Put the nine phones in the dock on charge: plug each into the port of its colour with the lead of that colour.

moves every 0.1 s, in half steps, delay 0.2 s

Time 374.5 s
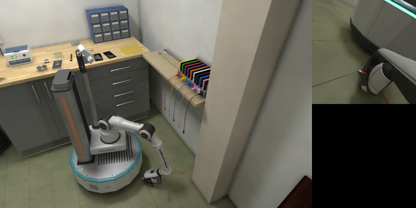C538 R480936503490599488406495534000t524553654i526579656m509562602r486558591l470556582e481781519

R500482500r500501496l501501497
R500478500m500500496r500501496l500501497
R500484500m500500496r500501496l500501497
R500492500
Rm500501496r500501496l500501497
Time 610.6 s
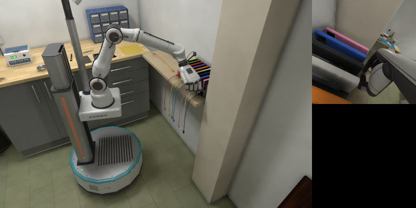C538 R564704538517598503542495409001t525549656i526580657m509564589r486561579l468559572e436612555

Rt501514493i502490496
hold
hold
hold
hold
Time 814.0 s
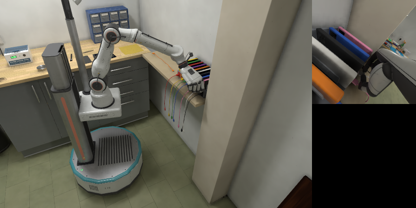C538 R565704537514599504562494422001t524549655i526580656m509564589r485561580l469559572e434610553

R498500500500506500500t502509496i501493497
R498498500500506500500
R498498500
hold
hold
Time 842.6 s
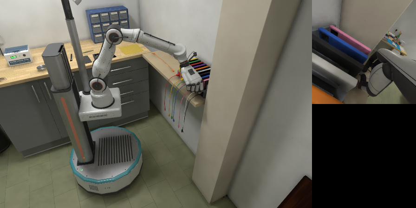C538 R564705537512599508550501413001t525550655i526582657m509564589r485561580l469559572e437612554

hold
hold
hold
hold
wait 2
R496498498
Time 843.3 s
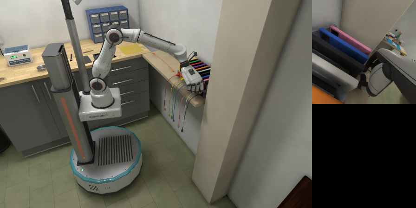C538 R565705538512599508550501413001t525551655i526582657m509564589r485561580l469559572e438612554

R494498498
hold
hold
R498498498500502500500
R498498498500504500500
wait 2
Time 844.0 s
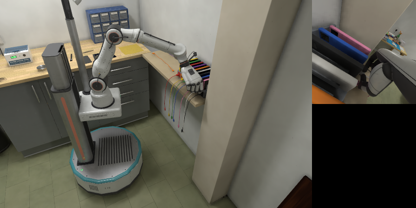C538 R564704537512599508550501413001t525550655i526581657m509564589r485561580l469559572e437612554

hold
R500498500
hold
R500498502
hold
hold
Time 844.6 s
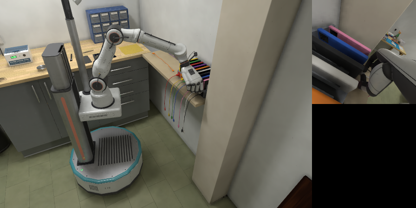C538 R564705537512599508549501413001t525550655i526582657m509564589r485561580l469559572e438612554

hold
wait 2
R496498498
R494498497
hold
hold
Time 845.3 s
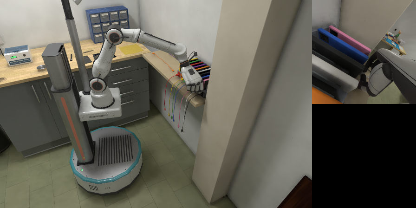C538 R564704537512599508549501413001t525550655i526581657m509564589r485561580l469559572e438612554

hold
R494498498
R492498497i501492496
R485496493500500498500
R481496491502500496500
R481494490503498490500
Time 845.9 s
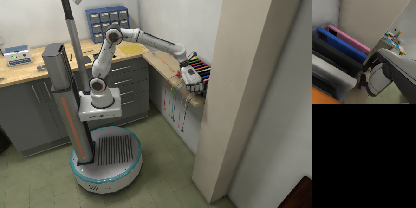C538 R563704537512599508549501413001t525550655i526581657m509564589r485561580l469559572e437612554

R481492488503496484500
R481492488504496480500
R479492490506496475500
R481492490506494473500
R481492490506494473500
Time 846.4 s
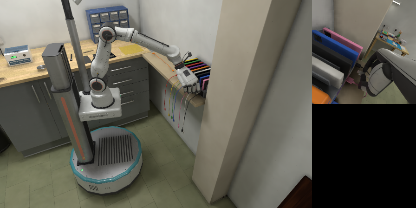C538 R559703534523597511551498414001t525550655i526581657m509564589r485561580l469559572e427608552

R481494488506496473500
R481494488506496473500
R483494491506496477500
R485494491506496479500
R489496493505496484500
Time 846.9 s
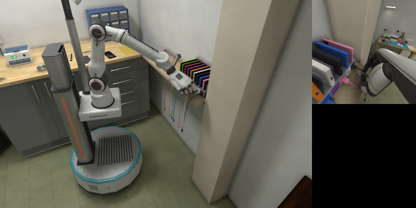C538 R556701532545588518554490416001t525550655i526581657m509564589r485561580l469559572e414605551

R492498495503498488500
R494498497501500492500
R496498498502500496500
hold
hold
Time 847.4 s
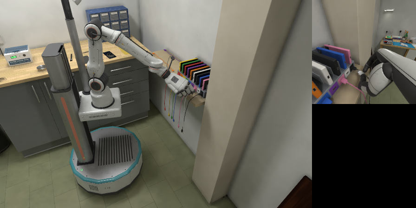C538 R554701531555580523555486418001t525550655i526581657m509564589r485561580l469559572e410604551

hold
hold
hold
R498500500
hold
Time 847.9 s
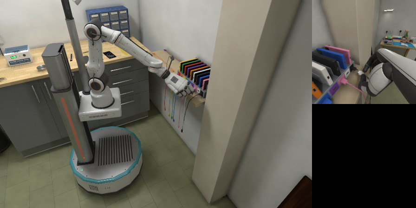C538 R554700531555580524555487418001t525550655i526581657m509564589r485561580l469559572e409604551

hold
R500498500498500502500
R502498502498500506500
R506500503497500512500
R508500503495498514500
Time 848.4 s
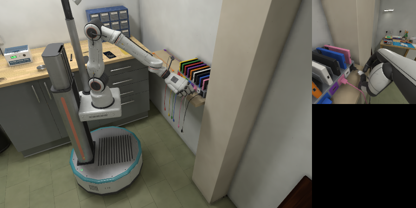C538 R554700531554581523555487418001t525550655i526581657m509564589r485561580l469559572e410604551

R508502505495498516500
R509500507494498521500
R511502509492498525500
R511504511492498527500
R513504511492496527500
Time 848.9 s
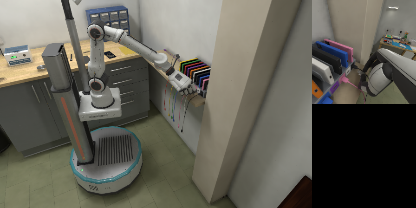C538 R556701532541589519557491418001t525550655i526581657m509564589r485561580l469559572e414605551

R513502509494496527500
R513502509494498527500
R513504511494498523500
R513504511493498519500
R515504509495498512500
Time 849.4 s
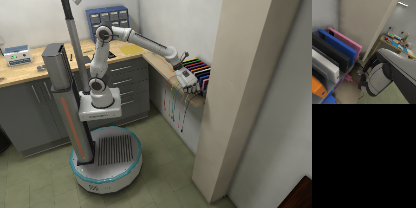C538 R558703534518597514560500420001t525550655i526581657m509564589r485561580l469559572e425607551

R517504509498498506500
R512504505
R506502502500500500500
R502498500
hold
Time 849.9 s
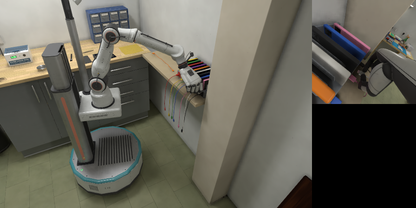C538 R562705537509599511560503420001t525550655i526581657m509564589r485561580l469559572e433610552

hold
hold
hold
hold
Rt500507497
hold
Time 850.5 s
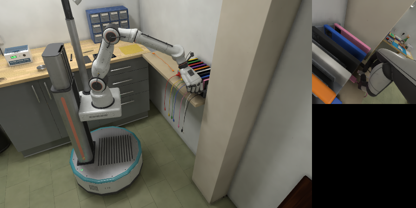C538 R562705537509599511560503420001t525550655i526581657m509564589r485561580l469559572e434610552

hold
R500496500
R502496502
R504496504
hold
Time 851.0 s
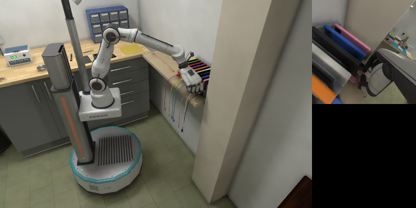C538 R563704537510599511560503420001t525550655i526581657m509564589r485561580l469559572e434610552

R502498502
R502498502
hold
R500496500
hold
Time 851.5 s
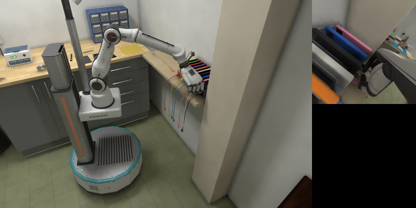C538 R564704537509599511560503420001t525550655i526581657m509564589r485561580l469559572e435611552

hold
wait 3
R500498500
hold
R500498500
hold
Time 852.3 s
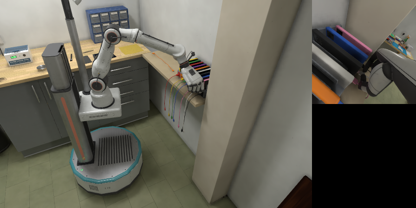C538 R564704538510599511560503420001t525550655i526581657m509564589r485561580l469559572e435611552

hold
R498498500
hold
hold
hold
hold
R498498500
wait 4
R500498500
hold
hold
hold
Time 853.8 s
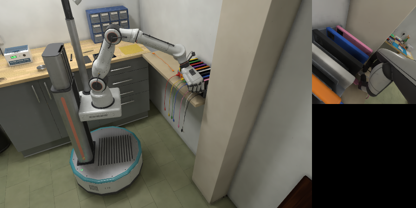C538 R565704538510599511560503420001t525550655i526581657m509564589r485561580l469559572e436611552

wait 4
R500496500
hold
R498498500
hold
hold
hold
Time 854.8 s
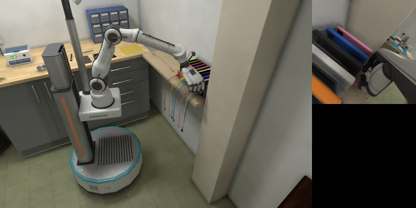C538 R565704538510599511560503420001t524550655i526581657m509564589r485561580l469559572e436611552

hold
R496498500
hold
hold
R498498498
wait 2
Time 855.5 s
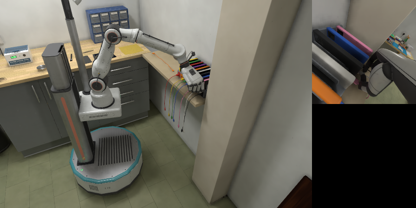C538 R565704538510599511560503420001t524550655i526581657m509564589r485561580l469559572e436611552

hold
R498498500500502500500
R498498500500504500500
R498498500500506500500
hold
R498498500500502500500
hold
